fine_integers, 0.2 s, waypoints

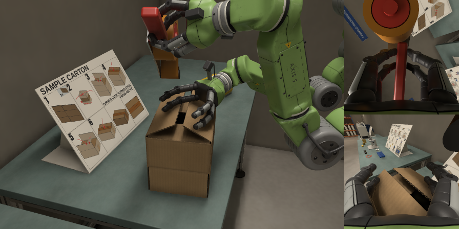R 565 111 241, 62 75 -21, 77 -63 1, 109, tips 18 -63 147, 18 62 147, -18 62 147, -18 -62 147. L 599 190 471, 87 -40 -29, 0 58 -81, 15, tips 19 16 145, 18 -15 145, -18 -16 145, -18 15 145. Base. Camera 452 887 651, 15 -87 -47, -99 -17 -1
56477,11119,24088,-19009,-9081,-15363,10899,1808,-6285,14686,1842,6214,14688,-1842,6241,14651,-1842,-6230,14696,59940,18980,47133,-5725,19092,-9812,1501,1852,1596,14497,1842,-1505,14507,-1842,-1594,14548,-1842,1519,14511,0,0,0

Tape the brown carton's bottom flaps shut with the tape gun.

56489,11120,21384,-18940,-8938,-15361,10917,1812,-6286,14686,1842,6237,14684,-1842,6253,14648,-1842,-6213,14703,60012,13968,48357,-5111,19492,-8748,0,1889,-1293,12835,1742,2405,11814,-1942,2503,11936,-1892,-2142,12439,2,5,0
